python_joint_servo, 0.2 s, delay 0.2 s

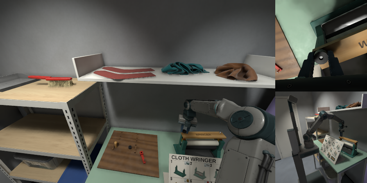R joints 41 38 43 91 -28 62 -158, 593 -117 238, 0 0 -100, -23 -97 0, 27. Torso joints 613. Base. Camera 15 160 808, 90 10 -42, 11 -99 0
arm.servo_j([0.721, 0.666, 0.746, 1.587, -0.489, 1.086, -2.759])
arm.gripper.move(0.027)
torso.move(0.613)
base.move(0.000, 0.000, 0.000)

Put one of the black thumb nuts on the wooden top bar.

arm.servo_j([0.666, 0.638, 0.656, 1.589, -0.424, 1.061, -2.432])
arm.gripper.move(0.024)
